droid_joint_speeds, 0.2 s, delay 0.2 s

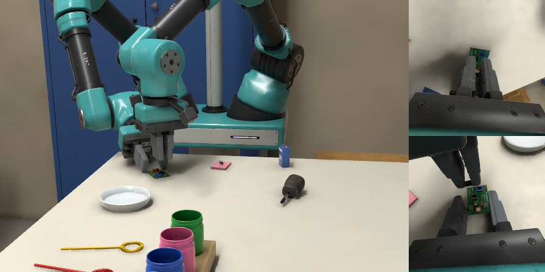R joints -2 52 106 145 35 -4, 689 -10 22, 73 53 -42, 59 -81 0, 34. L joints -22 57 77 -23 56 -108, 721 19 54, 0 0 -100, 59 -81 0, 9. Camera 1784 313 383, -95 -18 -26, -19 98 -2

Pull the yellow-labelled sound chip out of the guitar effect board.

[-0.01, -0.02, 0.00, 0.00, -0.06, 0.02, 0.47, -0.03, 0.21, -0.45, -0.26, 0.10, -0.35, 1.00]
